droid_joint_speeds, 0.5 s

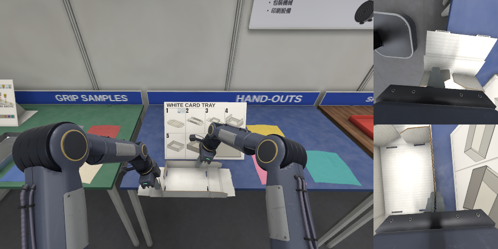R joints -3 64 8 58 -8 58 -79, 628 -55 835, 1 35 -94, 100 -1 0, 2. L joints -8 44 -8 95 1 41 92, 504 130 832, 0 -26 -97, 100 1 0, 0. Torso joints 484. Base. Camera 61 0 1511, 80 0 -61, 0 -100 0

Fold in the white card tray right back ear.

[0.00, 0.00, 0.00, 0.00, 0.00, 0.00, 0.00, 1.00, -0.04, 0.05, 0.00, -0.06, 0.01, 0.02, 0.04, 1.00, 0.000, 0.000, 0.000, 0.000]
